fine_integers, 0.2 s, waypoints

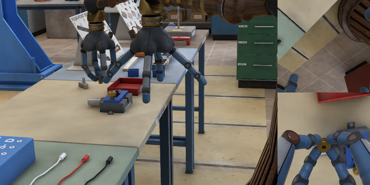R 650 -62 898, -1 0 -100, -56 83 1, 21, tips 0 -20 178, 21 0 178, 0 20 178, -20 0 179. L 365 306 971, 0 0 -100, 0 -100 0, 195, tips 0 110 179, 146 0 157, 0 -110 179, -146 0 157. Base. Camera 107 1605 1352, 22 -93 -29, -98 -22 -4
65025,-6156,89780,9126,-29940,-56,2084,0,-2035,17777,2063,-29,17847,28,2009,17786,-1957,-16,17851,36537,30622,97105,31406,-4,-26,19540,0,10965,17890,14580,0,15716,-1,-10978,17882,-14577,1,15717,0,0,0

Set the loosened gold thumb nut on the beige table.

66988,-6756,88393,2572,-31273,-27,640,0,-1054,17296,507,26,16958,-19,563,17016,-442,47,17022,36539,30631,97108,31414,-2,-41,19540,0,10974,17884,14545,0,15751,-1,-10978,17882,-14542,2,15752,1,0,0
